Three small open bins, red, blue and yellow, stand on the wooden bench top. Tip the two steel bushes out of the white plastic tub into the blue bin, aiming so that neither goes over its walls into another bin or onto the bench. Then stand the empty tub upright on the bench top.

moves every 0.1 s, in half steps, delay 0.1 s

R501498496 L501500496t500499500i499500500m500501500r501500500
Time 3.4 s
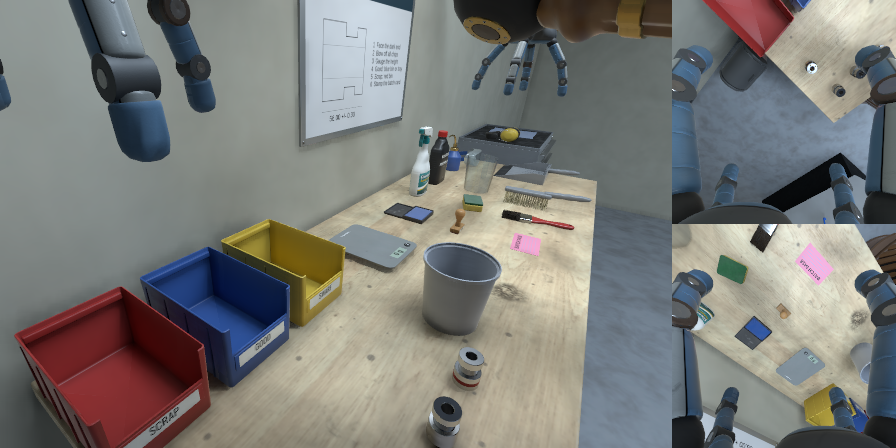C526 R626515510500600500442500418195t500390679i609500679m500609679r391500679e587462415 L455509308500600500558500582195t500610679i610500679m500390679r390500679e542482346

L509502502t500498501i497500501m500503501r503500501e507494504
L522504513t500494502i491500503m500510503r509500503e526484516
L540510532496502501500t500498501i497500501m500503501r503500501e555470532
L560518547494502499500t500495501i492500502m500507502r508500502e582466544
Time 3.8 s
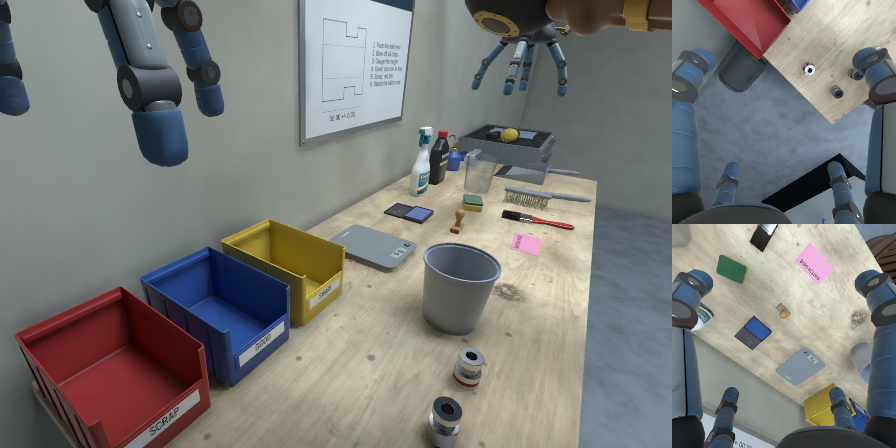C526 R626515509500600500442500418195t500390679i609500679m500609679r391500679e587462415 L459511312500600499558501581189t500605680i604500681m500396681r396500681e549478351

L576522560494504499500t500503498i504500498m500496498r496500498e593488548
L581524563492504500500t500499500i499500500m500502500r501500500e589522545
L581528563492504500500t500503499i506500498m500495498r494500498e588540541
L579530564494504499500e586544535
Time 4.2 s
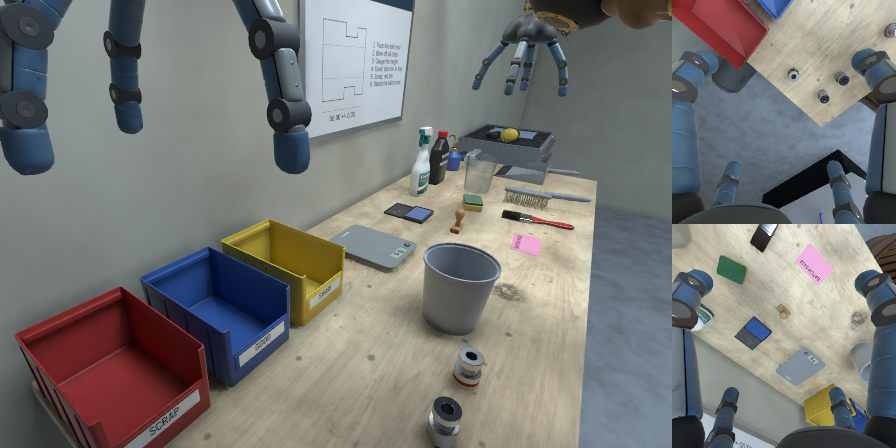C526 R627516510500600500442500418195t500390679i609500679m500609679r391500679e587462415 L477516326500600494560505580190t500606680i604500680m500396680r396500680e570480361

L579530564493504497500t500502499i503500499r497500499e583538528
L581530563491504498500e584542524
R501496496 L581530563491502498500e580542518
L581532563493504497500e583538513
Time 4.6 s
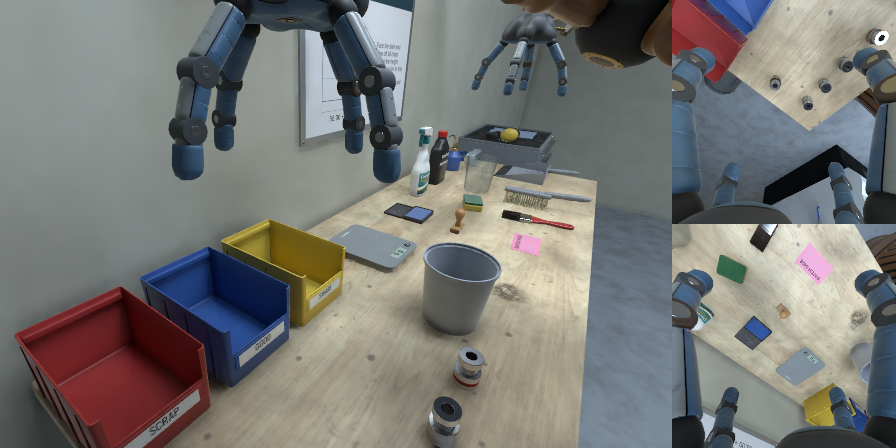C526 R626515510500600500442500418195t500390679i609500679m500609679r391500679e587461414 L494523340499599488562510578195t500608679i607500679m500393679r393500679e591489366

L579534564493504497500e580536508
L578532562491504498500e579538504
L578534562491504498500e570544500
L578536562493504497500e567542497
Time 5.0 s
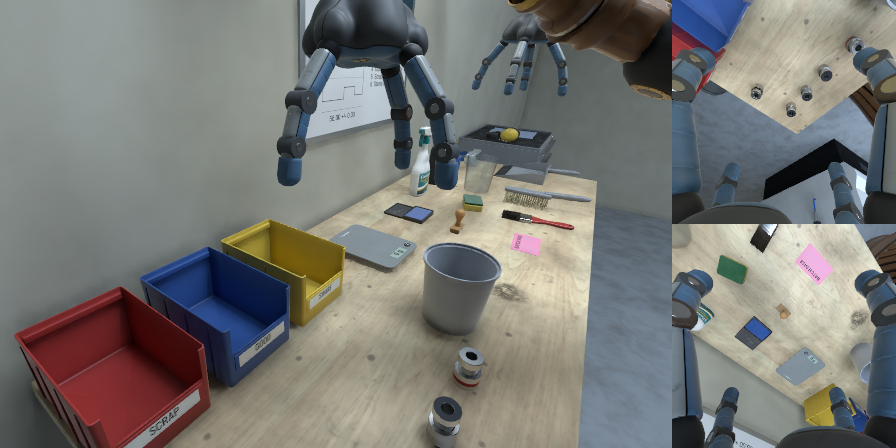C526 R626515510500600500442500418195t500390679i609500679m500609679r391500679e587462414 L512530355499598481564515575195t500608679i607500679m500393679r393500679e610498367

L576536562493504497500
L576536562491506498500
L578540560491506498500
L578542560491506498500e559520488
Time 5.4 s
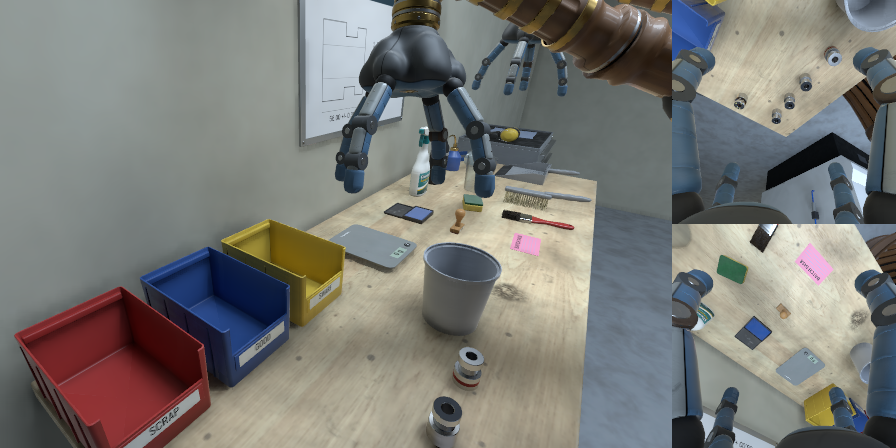C526 R626515510500600500442500418195t500390679i609500679m500609679r391500679e587462414 L529539369499597474567519571195t500608679i607500679m500393679r393500679e625507365

L576544560492506500500e555516487
L574544561492506500500e546524485
L573548559489504498500e536518487
L571552557487506499500e533506490
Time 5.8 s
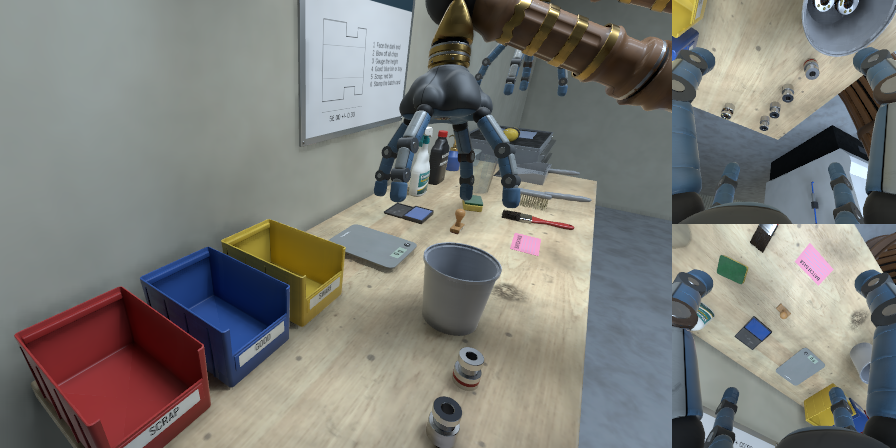C526 R626515510500600500442500418195t500390679i609500679m500609679r391500679e587462414 L545549382498594466570525567195t500608679i607500679m500393679r393500679e637512362

L571554557487508499500e528512489
L570558555489508498500e515512494
L563562549487506497500e505508497
L556562545487508497500e496504501
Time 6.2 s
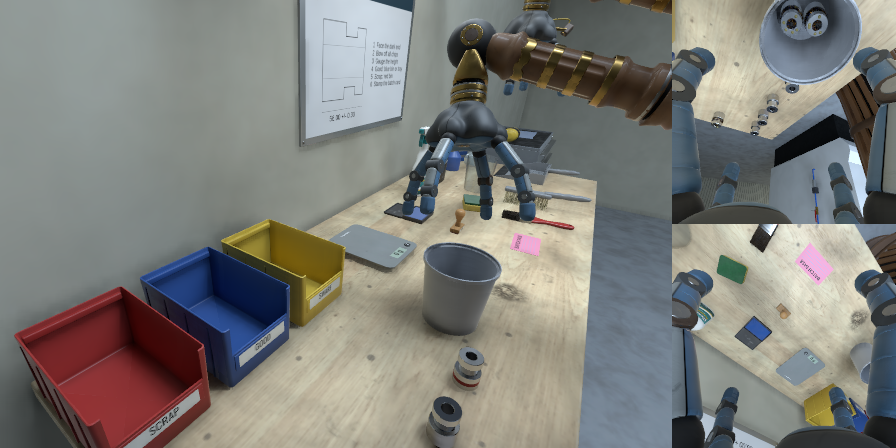C526 R626515510500600500442500418195t500390679i609500679m500609679r391500679e587462414 L560562395497590456574532559195t500608679i607500679m500393679r393500679e642514360

L543554533489506498500e492502502
L527538520494504499500e490502502
L514520507
L506506499502502500500
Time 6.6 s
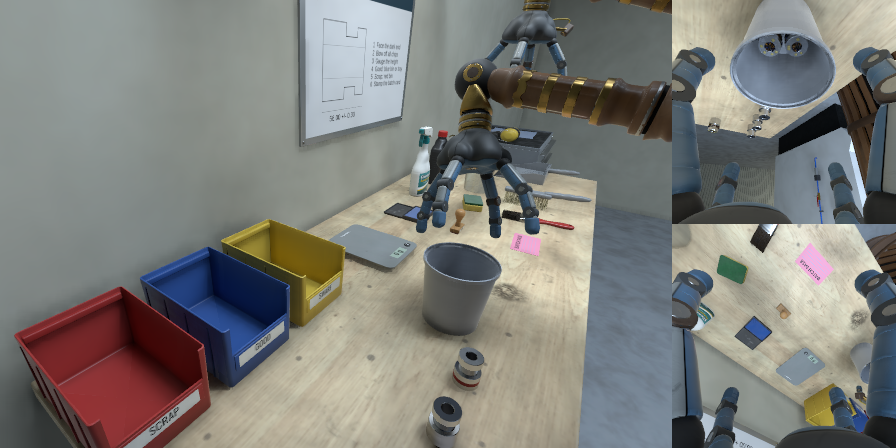C526 R626516510500600500442500418195t500390679i609500679m500609679r391500679e587462414 L567571400495586450576536555195t500608679i607500679m500393679r393500679e642515359

hold
hold
hold
hold
hold
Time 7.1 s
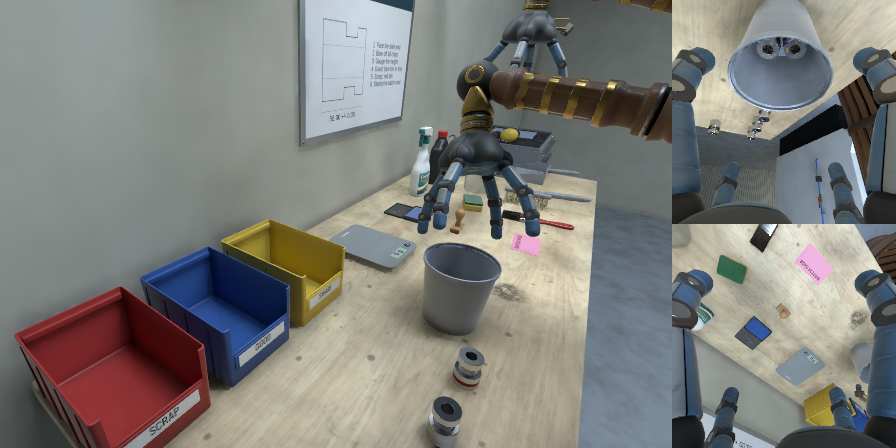C526 R626515510500600500442500418195t500390679i609500679m500609679r391500679e587462414 L567571400495587451576535554195t500608679i607500679m500393679r393500679e643515359

L499498494
hold
hold
L501500496t500499500
L499512496t500494500i496500500m500505500r504500500e489490507
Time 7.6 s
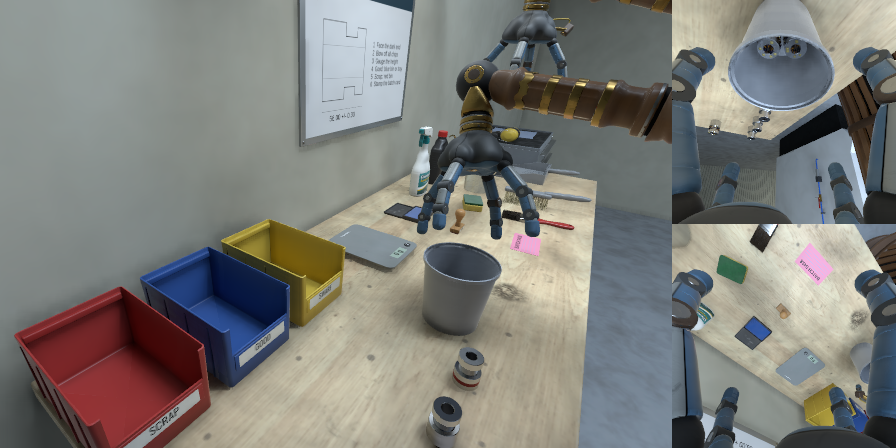C526 R626515510500600500442500418195t500390679i609500679m500609679r391500679e587462414 L567571400495587451576535554195t500607679i607500679m500393679r393500679e643515359

L497530497e489496505
L497554497500500500500i496500500m500505500r504500500e485502506
L497576497t500498500i496500500m500504500r504500500e484506504
L500584498t500498500i496500500m500504500r504500500e481512505
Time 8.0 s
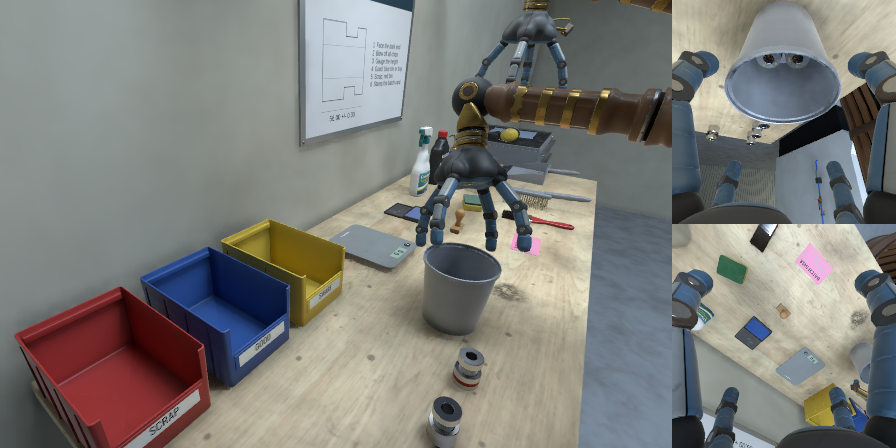C526 R626515510500600500442500418195t500390679i609500679m500609679r391500679e587462414 L566583400495586450576536554182t500601679i602500679m500399679r398500679e642515359

L501582498t500498500i496500500m500504500r504500500e482524500
L501562496t500497500i497500500m500504500r503500500
L501540496t500497500i497500500m500504500r503500500
L501518498t500497500i497500500m500504500r503500500
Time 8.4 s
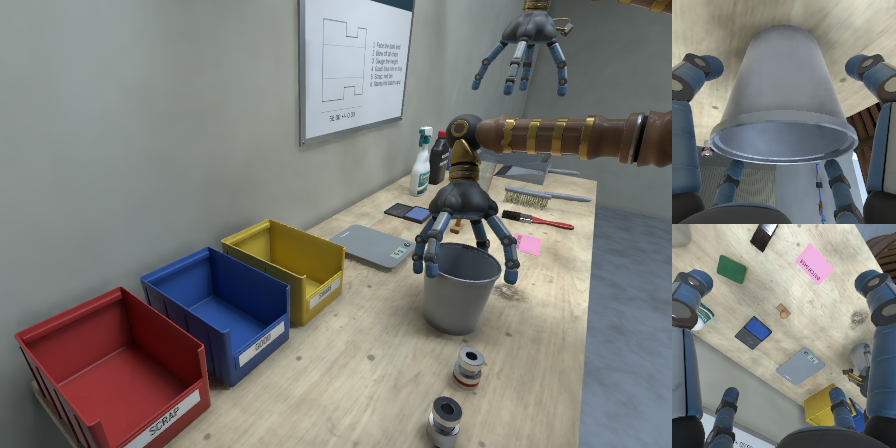C526 R626515510500600500442500418195t500390679i609500679m500609679r391500679e587462414 L566597400495586450576536554173t500597679i597500679m500405679r403500679e640520359

Lt500497500i497500500m500504500r503500500
Lt500497500i497500500m500504500r503500500
Lt500497500i497500500m500504500r503500500
Lt500497500i497500500m500504500r503500500
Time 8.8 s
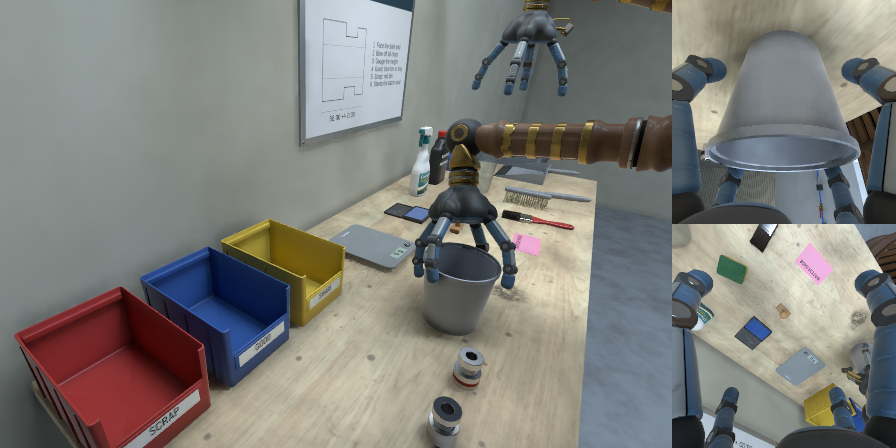C526 R626515510500600500442500418195t500390679i609500679m500609679r391500679e587462414 L566598400495587450576535554162t500593679i593500679m500410679r407500679e640521359

Lt500497500i497500500m500504500r503500500
Lt500497500i497500500m500504500r503500500
Lt500497500i496500500m500504500r504500500
Lt500497500m500504500
Lt500497500i496500500m500505500r504500500
Lt500497500i496500500m500499500r504500500
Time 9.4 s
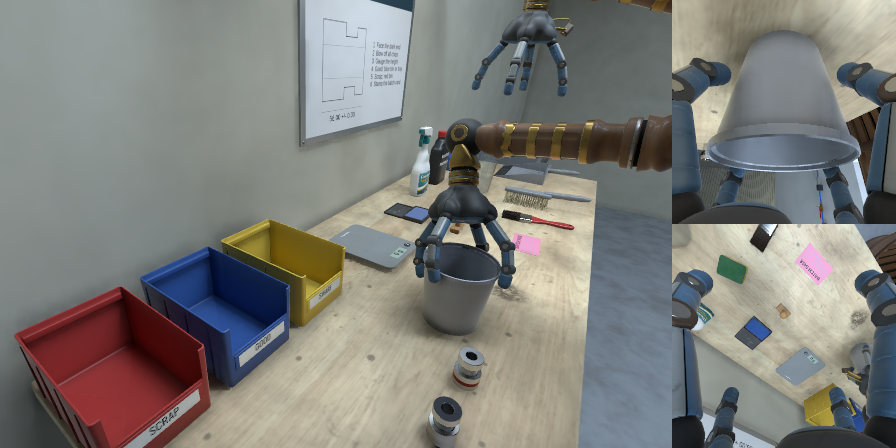C526 R626515510500600500442500418195t500390679i609500679m500609679r391500679e587462414 L566598400495587450576535554153t500588679i588500679m500415679r412500679e640521359

Lt500497500i496500500m500499500r504500500
Lt500497500i496500500r504500500
Lt500497500i496500500r504500500
Lt500497500i496500500r504500500
Lt500497500i496500500r499500500
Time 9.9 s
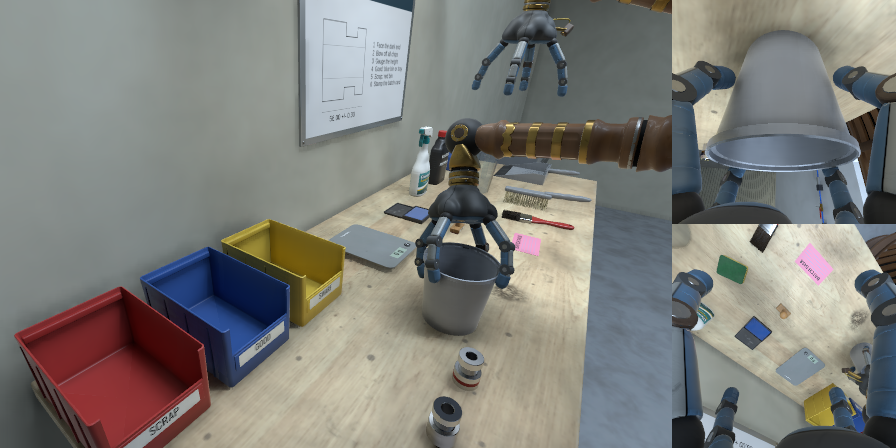C526 R626515510500600500442500418195t500390679i609500679m500609679r391500679e587462414 L566598400495587450576535554149t500583679i582500679m500414679r416500679e640521359

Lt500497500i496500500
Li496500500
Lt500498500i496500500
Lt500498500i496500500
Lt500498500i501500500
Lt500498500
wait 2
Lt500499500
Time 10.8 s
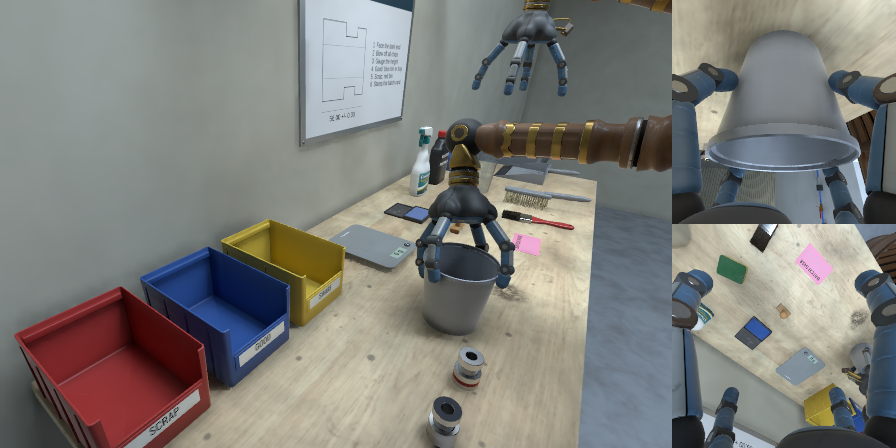C526 R626515510500600500442500418195t500390679i609500679m500609679r391500679e587462414 L566598400495587450576535554144t500578679i579500679m500414679r416500679e640521359

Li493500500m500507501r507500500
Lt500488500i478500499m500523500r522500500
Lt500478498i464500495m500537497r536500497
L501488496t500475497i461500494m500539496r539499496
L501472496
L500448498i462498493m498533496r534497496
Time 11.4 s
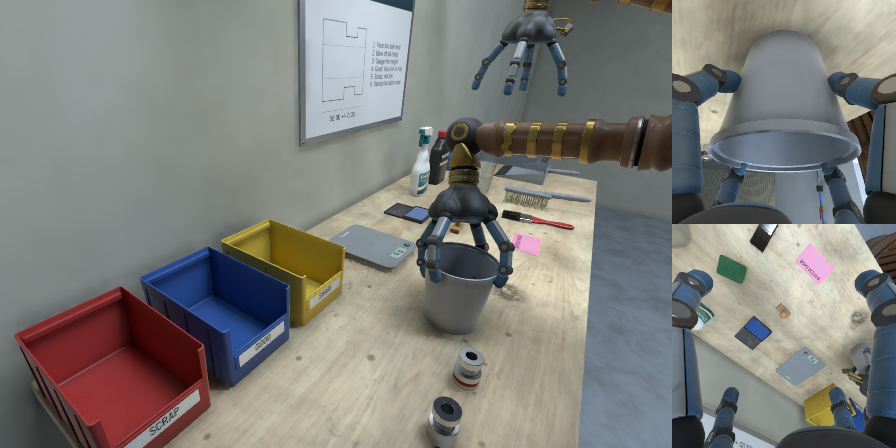C526 R626516510500600500442500418195t500390679i609500679m500609679r391500679e587462414 L566596400495587451576535554135t500576679i576502679m502422679r422502679e641520359

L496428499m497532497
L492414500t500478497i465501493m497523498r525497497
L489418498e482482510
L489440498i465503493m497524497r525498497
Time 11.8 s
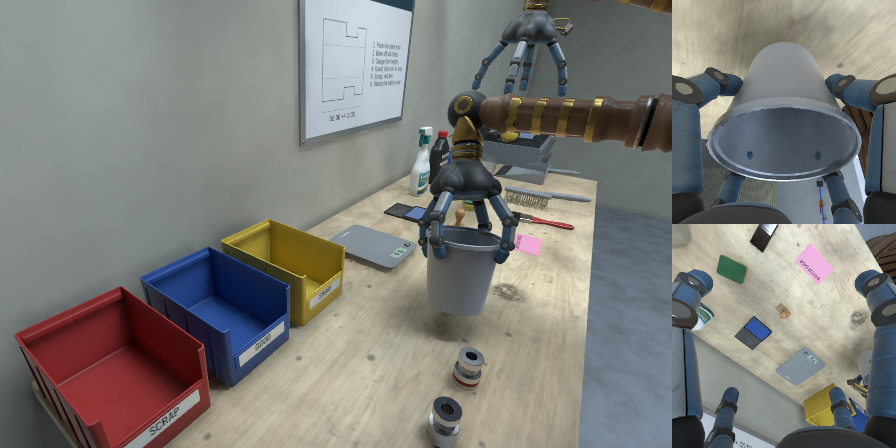C526 R626515510500600500442500418195t500390679i609500679m500609679r391500679e587462414 L564581400495587451576535554126t500573679i573499679m502428679r428502679e641515360

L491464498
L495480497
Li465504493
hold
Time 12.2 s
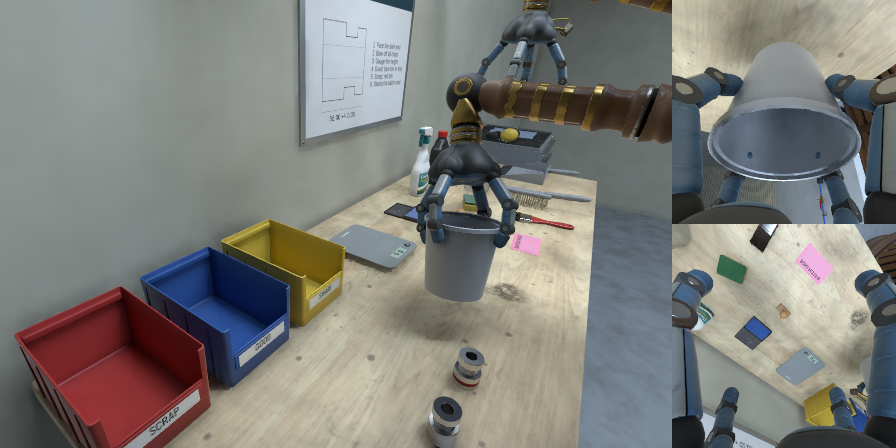C526 R626516510500600500442500418195t500390679i609500679m500609679r391500679e587462414 L563577400495587450576535554126t500573679i573500679m502428679r428502679e640514360

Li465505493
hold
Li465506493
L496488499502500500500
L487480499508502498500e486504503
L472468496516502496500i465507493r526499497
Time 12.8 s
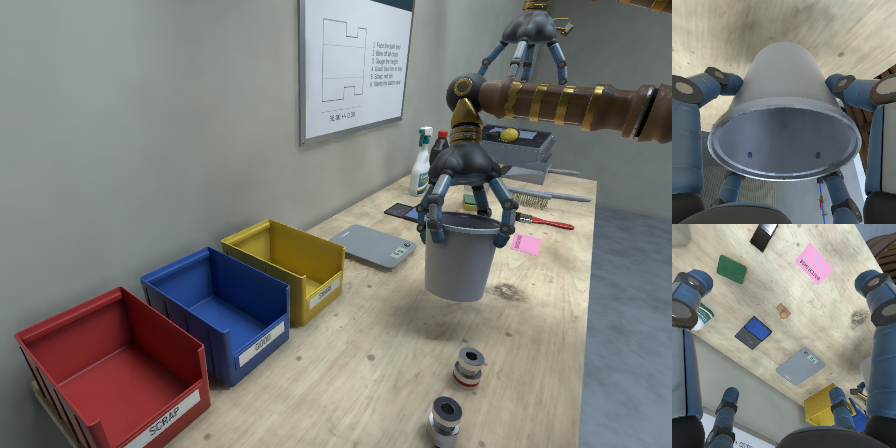C526 R626515510500600500442500418195t500390679i609500679m500609679r391500679e587462414 L562576400495587451576534555126t500574679i573500679m502428679r428502679e640514360

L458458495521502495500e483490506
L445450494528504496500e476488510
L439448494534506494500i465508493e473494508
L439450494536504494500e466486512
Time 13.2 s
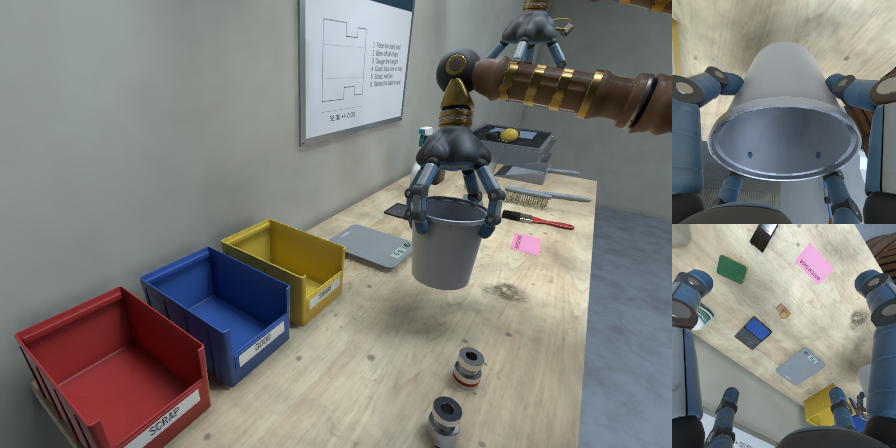C526 R626515510500600500442500418195t500390679i609500679m500609679r391500679e587462414 L552568401498595468579521557126t500574679i573501679m502428679r428502679e637513361

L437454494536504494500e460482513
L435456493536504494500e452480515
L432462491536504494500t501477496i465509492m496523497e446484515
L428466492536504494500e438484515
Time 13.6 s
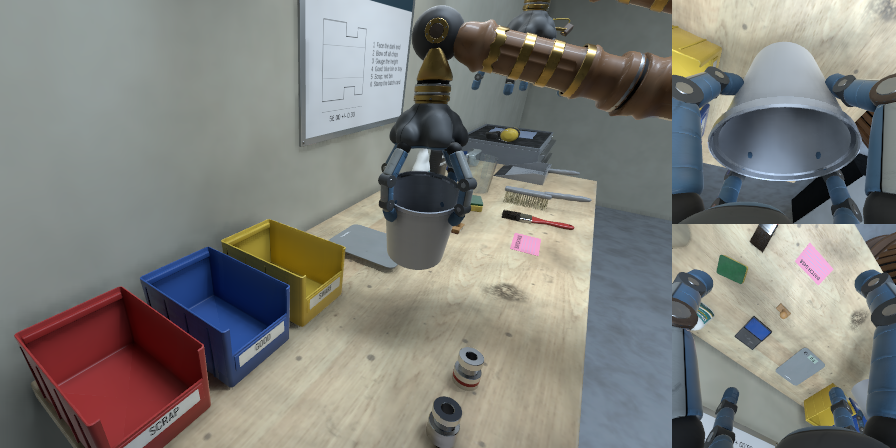C526 R626516510500600500442500418195t500390679i609500679m500609679r391500679e587462414 L538560401503600494582501558126t500574679i573501679m502428679r428502679e629509364

L424468491535504492500e429476514
L419472488535506492500e421462514
L413476489537506491500e411448513
L405484489535504492500t501477496i465510492m497522497r526499496e399434509
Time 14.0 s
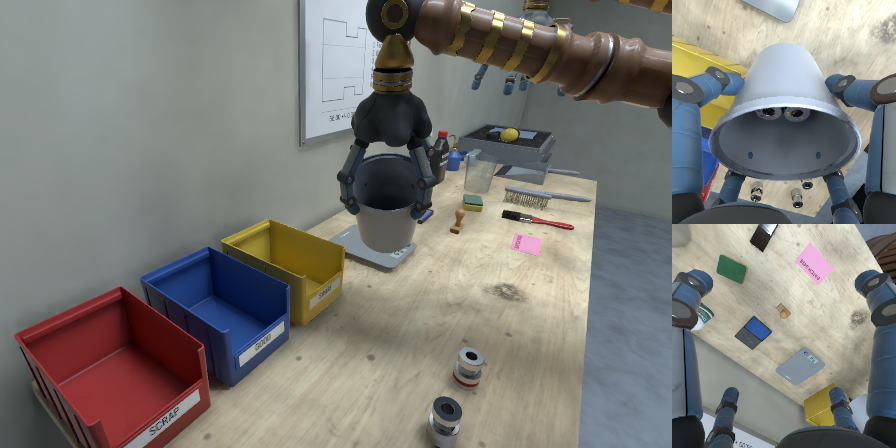C526 R626515510500600500442500418195t500390679i609500679m500609679r391500679e587462414 L521555401509598520583482552126t500573679i572501679m501428679r427502679e613502367

L399490491535504492500e385434502
L399496489535506492500e375454494
L398504487535506492500e367476484
L403510488535506490500e367494476
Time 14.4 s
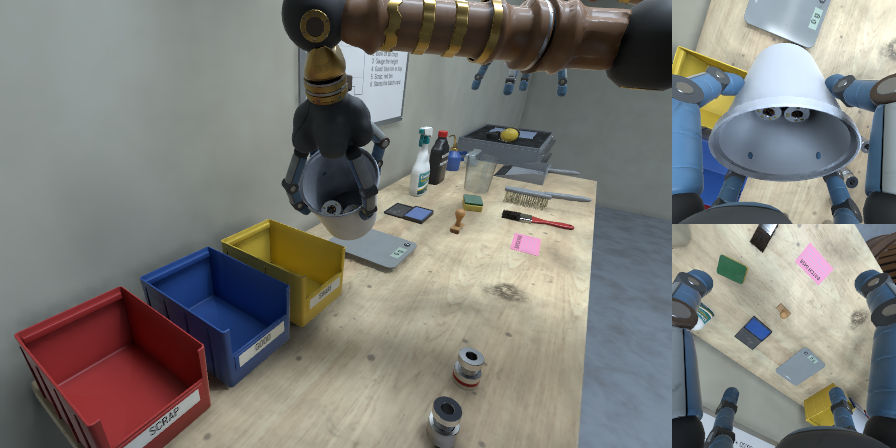C526 R626516510500600500442500418195t500390679i609500679m500609679r391500679e587462414 L499555400517589542584464542126t500573679i572501679m501428679r427502679e588492366

L409514488533506490500e373504468
L429516488527504492500e392506468
L455512490521502493500t501476497i465512492m496522498r525500497
L478500495514502497500
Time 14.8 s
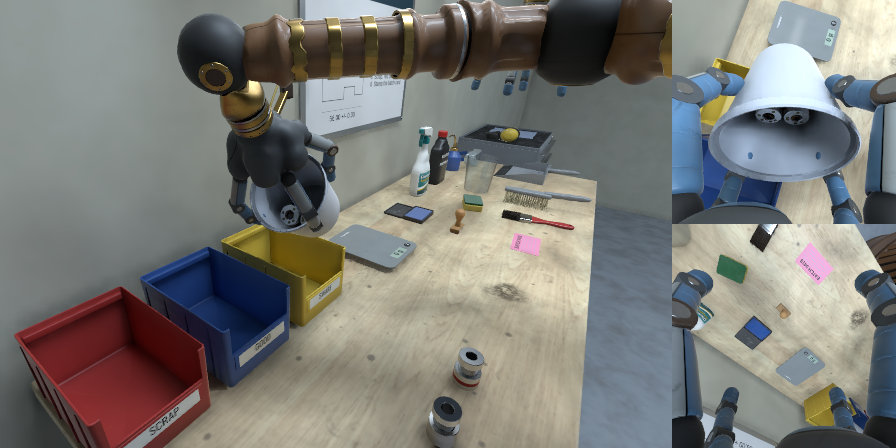C526 R626516510500600500442500418195t500390679i609500679m500609679r391500679e587462414 L480559399525578558582451530126t500573679i572501679m501427679r427502679e566493360

L495496495
hold
L503494495504498499500
Lt501476496i464513492m497521498
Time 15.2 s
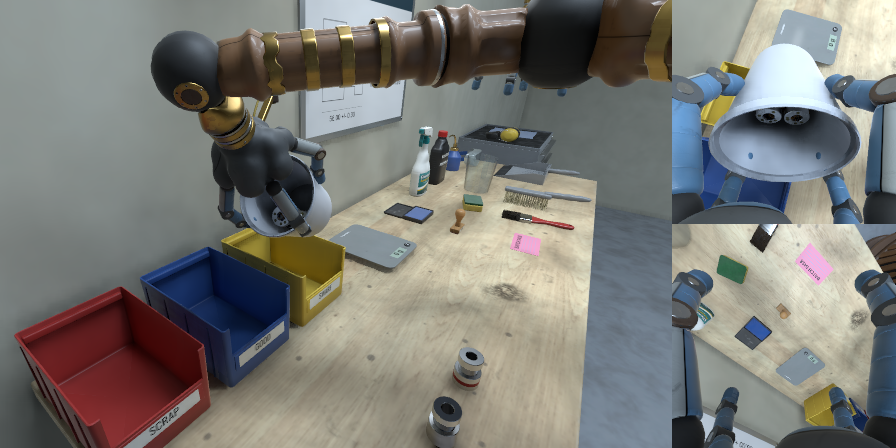C526 R626515510500600500442500418195t500390679i609500679m500609679r391500679e587462414 L479560400526576560582450528126t500573679i572501679m501427679r427502679e565493360

L499494494506500499500
hold
L501494496
hold
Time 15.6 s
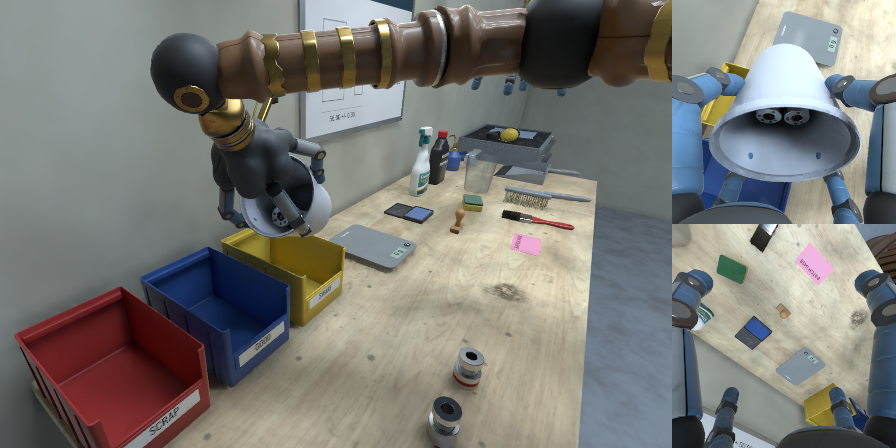C526 R626515510500600500442500418195t500390679i609500679m500609679r391500679e587462414 L479560399526575561582449528126t500573679i571501679m501427679r427502679e565493360

Le493526496
Le488542494
L501496494503500497500t501476496i464514491m497520498r524500497e488540493
L492498494507500496500e477518489
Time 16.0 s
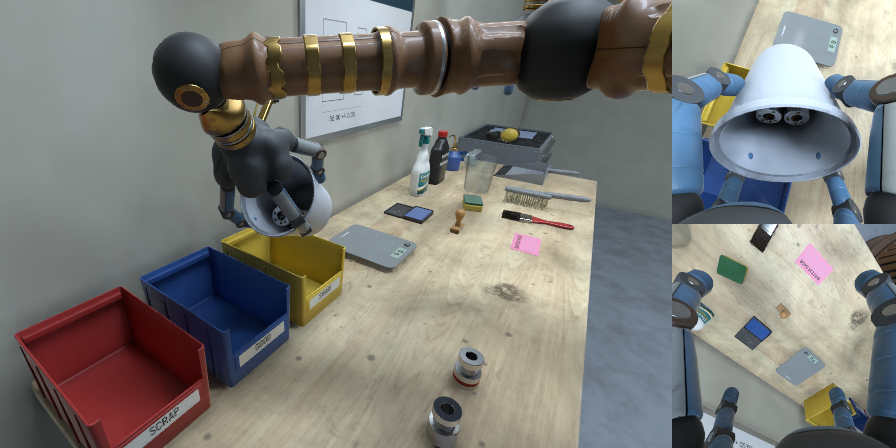C526 R626516510500600500442500418195t500390679i609500679m500609679r391500679e587462414 L479560400526575561582450528126t500573679i571501679m501427679r427502679e565500360

L480502494511500495500e461502482
L464512494519500493500e438502471
L445524494526500490500e413512455
L433534493532500488500e395526438
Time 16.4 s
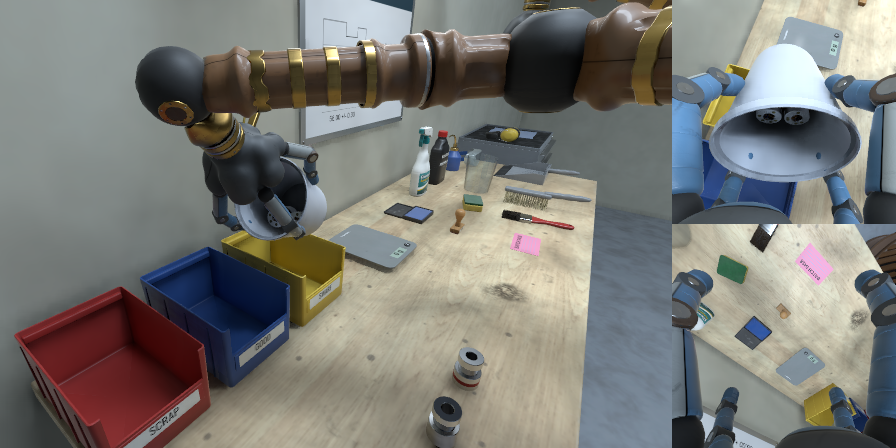C526 R626516510500600500442500418195t500390679i609500679m500609679r391500679e587462414 L473563400529569566580444523126t500573679i571501679m500427679r426502679e554501354

L428536490538498487500e390532425
L432536489540498487500e392540414
L438534488540498487500e395550403
L449530485540498487500t501475496i464514491e406558397
